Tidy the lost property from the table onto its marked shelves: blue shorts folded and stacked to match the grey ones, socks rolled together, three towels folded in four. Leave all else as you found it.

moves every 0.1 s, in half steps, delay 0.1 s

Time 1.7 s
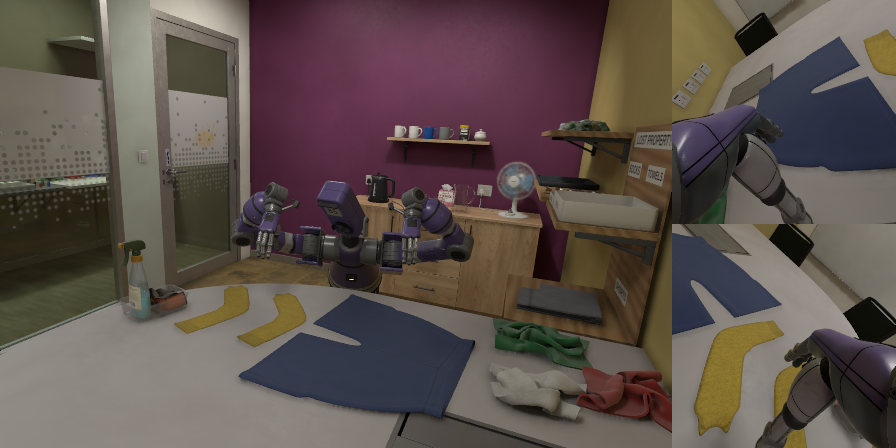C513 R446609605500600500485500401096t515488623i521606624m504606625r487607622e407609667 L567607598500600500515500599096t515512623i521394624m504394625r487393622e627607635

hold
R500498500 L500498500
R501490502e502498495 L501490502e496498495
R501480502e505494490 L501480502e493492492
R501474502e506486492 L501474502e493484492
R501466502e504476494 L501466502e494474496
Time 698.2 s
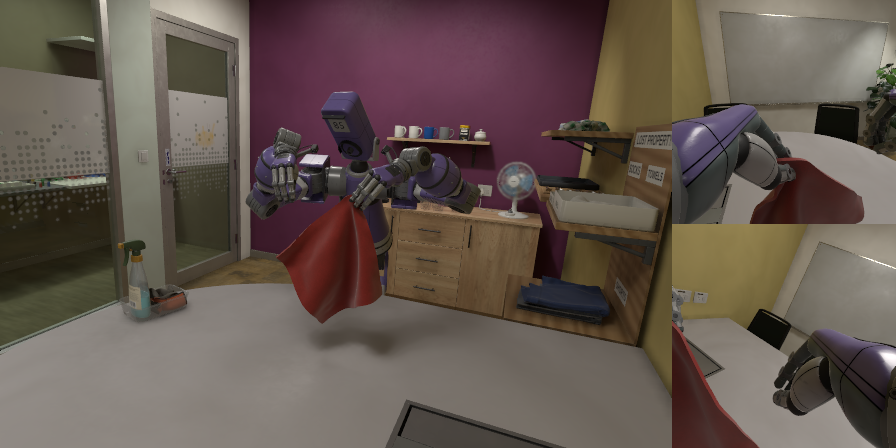C513 R471545520516592463487465407001t515539624i521556625m504555625r487552621e438564603 L514544511434575493526531591000t515462625i522448626m504449627r488453622e606549579

hold
hold
hold
hold
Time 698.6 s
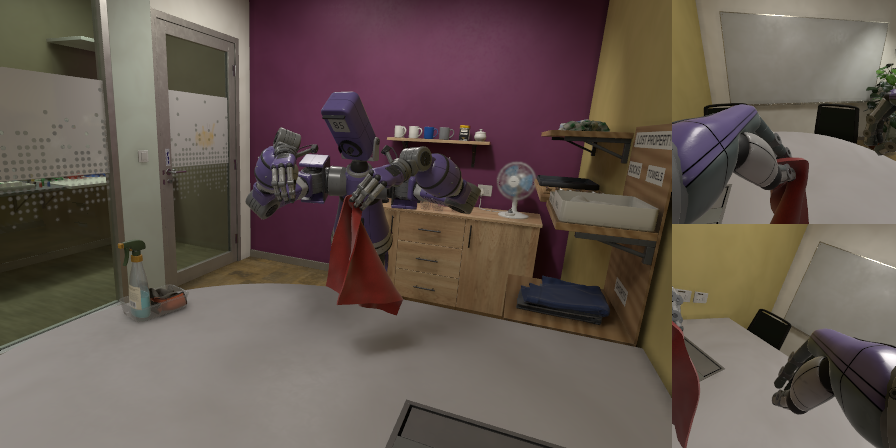C513 R471545520516592464487465407003t515538625i521556625m504556626r487556621e438564603 L514544511434575493526531591000t515462625i522448626m504449627r488453622e606549579

hold
hold
hold
hold
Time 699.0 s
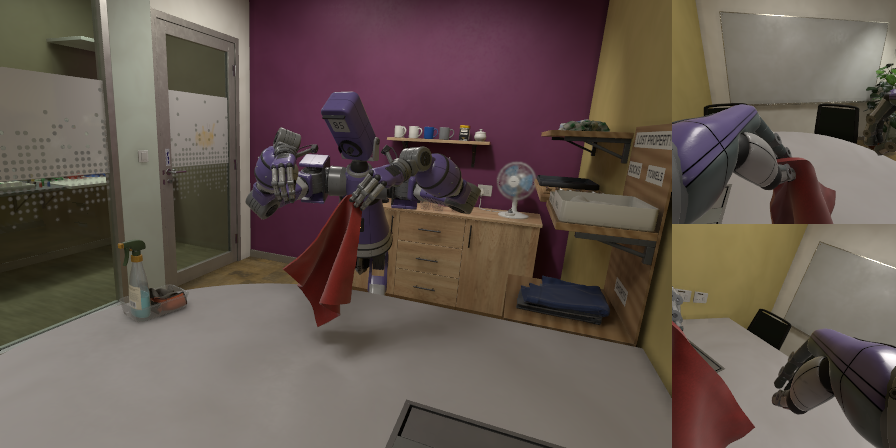C513 R471545520516592464487465407003t515538625i521556625m504556626r487556621e438564603 L514544511434575493526531591000t515462625i522448626m504449627r488453622e606549579

hold
hold
hold
hold
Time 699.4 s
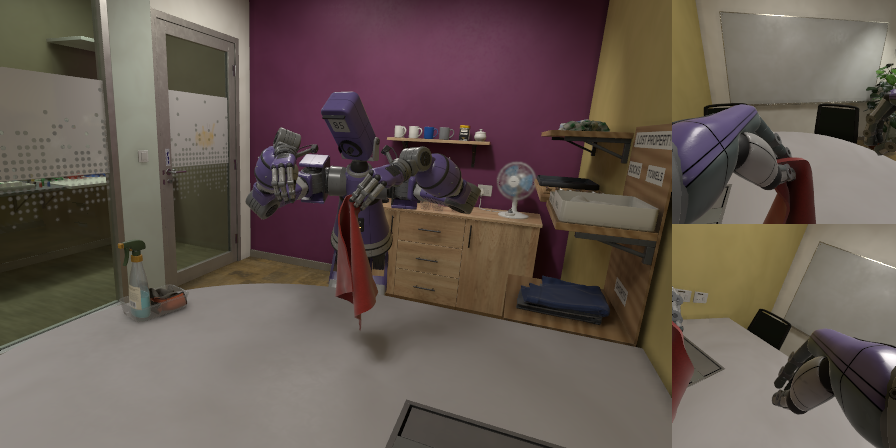C513 R471545520516592464487465407003t515538625i521556625m504556626r487556621e438564603 L514544511434575493526531591000t515462625i522448626m504449627r488453622e606549579

hold
hold
hold
hold
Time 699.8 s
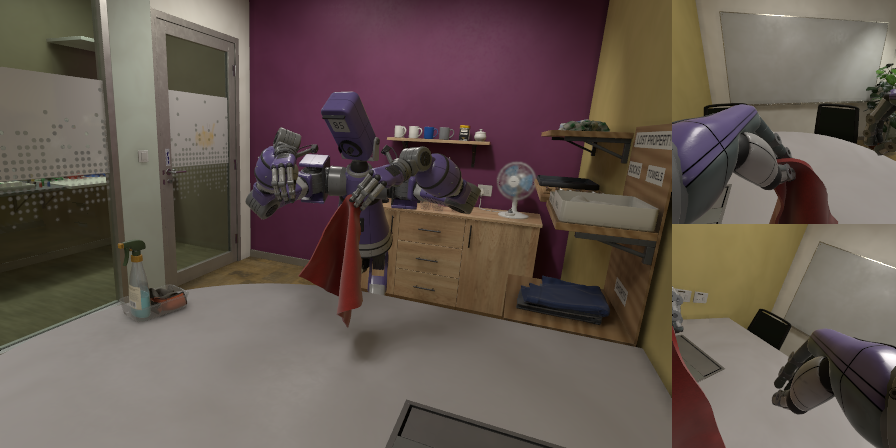C513 R471545520516592464487465407003t515538625i521556625m504556626r487556621e438564603 L514544511434575493526531591000t515462625i522448626m504449627r488453622e606549579

hold
hold
hold
hold
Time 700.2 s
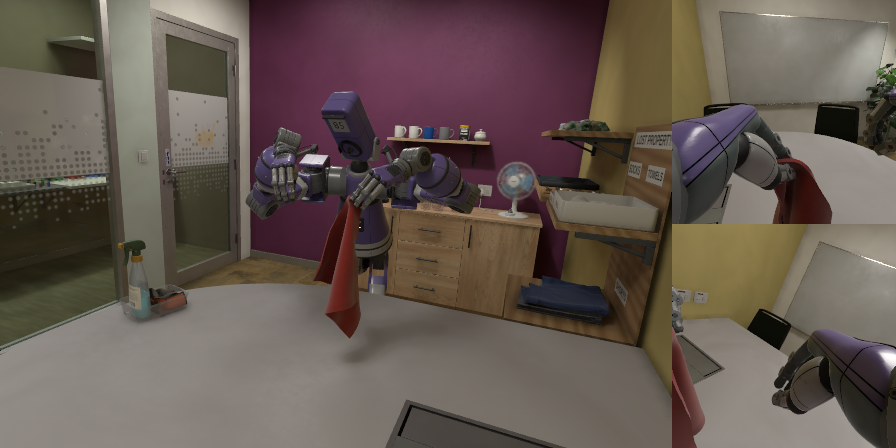C513 R471545520516592464487465407003t515538625i521556625m504556626r487556621e438564603 L514544511434575493526531591000t515462625i522448626m504449627r488453622e606549579

hold
hold
hold
hold
